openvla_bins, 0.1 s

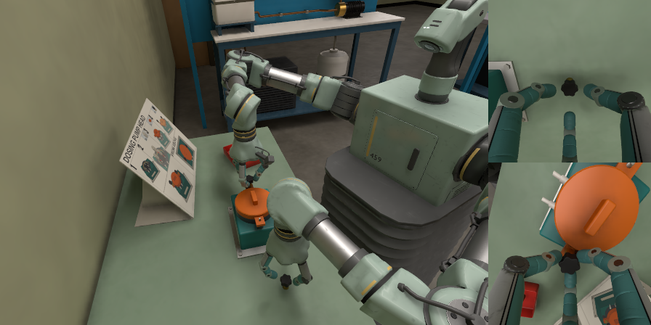R 13 49 807, 7 79 60, -98 18 -12, 24, tips 0 -20 146, 18 9 146, -16 11 146. L 101 259 637, 7 80 60, 64 43 -64, 44, tips 0 30 147, 26 -15 147, -26 -15 147. Base. Camera 669, -7 -79 -60

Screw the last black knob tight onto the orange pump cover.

129 129 128 130 164 155 17 128 128 128 128 128 128 128 128 128 128 128 128 128 128 128 79 128 128 128 128 128 128 128 128 128 128 128 128
